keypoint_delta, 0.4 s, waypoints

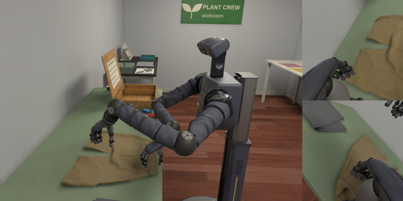R 19 731 1079, -4 100 -1, -95 -4 -30, 60, tips 15 9 125, 21 84 125, 4 84 125, -13 85 122, -27 87 109. L -204 557 994, 4 100 -3, 80 -5 -60, 57, tips 15 -11 125, 21 -82 125, 4 -83 125, -13 -83 121, -28 -85 109. Base. Camera 1588, 1 33 94, 100 -2 0

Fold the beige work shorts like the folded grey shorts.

R510543493491500496499497501t500500500m500500500r500500500l500500500 L500500500497500503504500498t500500500i500500500m500500500r500501500l500500500 B500500500
